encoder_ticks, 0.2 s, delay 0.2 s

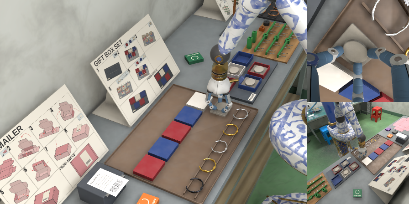R joints 19 42 15 116 -26 26 -87, 466 -44 30, 0 -1 -100, -22 97 -1, 37, tips 0 -38 146, 24 14 146, -12 7 146. Torso joints 531. Base. Camera -44 1222 1172, 42 -65 -63, -86 -50 -6
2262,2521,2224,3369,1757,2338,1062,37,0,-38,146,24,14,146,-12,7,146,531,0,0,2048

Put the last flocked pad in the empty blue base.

2360,2463,2275,3352,1788,2417,973,22,0,-30,145,16,8,143,-3,1,142,531,0,0,2048
